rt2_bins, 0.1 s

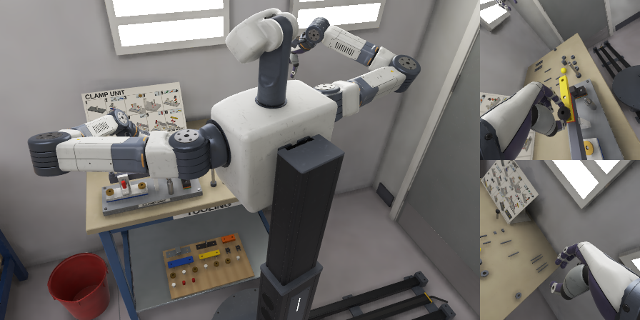R 450 -401 386, 0 -1 -100, 99 17 0, 36, tips 15 21 124, 24 72 125, 6 72 125, -10 40 66, -22 39 59. L 478 188 168, -1 -1 -100, 1 100 -1, 11, tips 9 -29 124, 19 -66 126, 7 -44 72, -10 -41 65, -21 -40 59. Base. Camera -554 495 1015, 64 -43 -63, -55 -84 2

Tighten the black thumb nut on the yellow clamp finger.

0 128 128 128 128 128 128 160 128 128 128 128 128 128 128 128 128 128 128 128 128 128 128 128 128 128 128 128 128 255 127 127 128 128 128 128 128 128 128 128 128 128 128 128 128 128 128 128
